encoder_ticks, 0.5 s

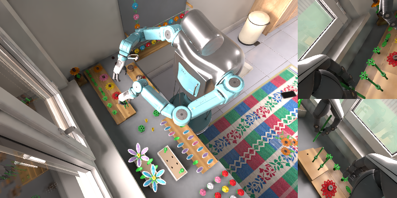R joints 29 57 -8 129 56 -84 24, 470 -308 202, -1 0 -100, 97 24 -1, 52, tips 15 13 125, 24 80 125, 7 81 125. L joints 90 -2 -85 80 46 -74 61, 545 -126 184, 0 0 -100, -91 41 0, 6, tips 15 -36 124, 24 -56 126, 7 -59 125. Torso joints 228. Base. Camera 705 420 1248, -24 -40 -88, -82 57 -3
2373,2700,1962,3510,2680,1088,2320,52,15,13,125,24,80,125,7,81,125,3070,2025,1083,2960,2568,1210,2741,6,15,-36,124,24,-56,126,7,-59,125,228,0,0,2048

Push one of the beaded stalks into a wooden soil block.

2373,2700,1961,3509,2679,1089,2319,52,15,13,125,24,80,125,7,80,125,3087,2030,1079,3151,2624,1214,2672,0,15,-43,122,23,-52,124,6,-56,124,228,0,0,2048
